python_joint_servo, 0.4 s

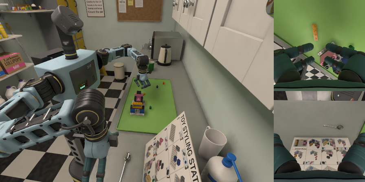R joints 99 67 -80 97 96 -108 -74, 466 -351 223, 0 0 -100, -25 97 0, 112, tips 19 -95 113, 19 94 113, -19 94 113, -19 -94 113. L joints 72 81 -72 130 -92 92 19, 364 293 97, 0 0 -100, 87 -49 0, 24, tips 19 20 108, 19 -20 108, -19 -20 108, -19 20 108. Torso joints 732. Base. Camera 646 -520 636, -31 77 -55, 93 37 0
right.servo_j([1.730, 1.163, -1.390, 1.686, 1.674, -1.883, -1.283])
right.gripper.move(0.112)
right.move_thumb(0.019, -0.095, 0.113)
right.move_index(0.019, 0.094, 0.113)
right.move_middle(-0.019, 0.094, 0.113)
right.move_ring(-0.019, -0.094, 0.113)
left.servo_j([1.262, 1.410, -1.256, 2.267, -1.602, 1.609, 0.334])
left.gripper.move(0.024)
left.move_thumb(0.019, 0.020, 0.108)
left.move_index(0.019, -0.020, 0.108)
left.move_middle(-0.019, -0.020, 0.108)
left.move_ring(-0.019, 0.020, 0.108)
torso.move(0.732)
base.move(0.000, 0.000, 0.000)

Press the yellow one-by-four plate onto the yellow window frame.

right.servo_j([1.730, 1.162, -1.390, 1.685, 1.673, -1.883, -1.283])
left.servo_j([1.162, 1.490, -1.320, 2.253, -1.699, 1.470, 0.356])
left.gripper.move(0.026)
left.move_thumb(0.019, 0.021, 0.109)
left.move_index(0.019, -0.020, 0.109)
left.move_middle(-0.019, -0.021, 0.109)
left.move_ring(-0.019, 0.021, 0.109)
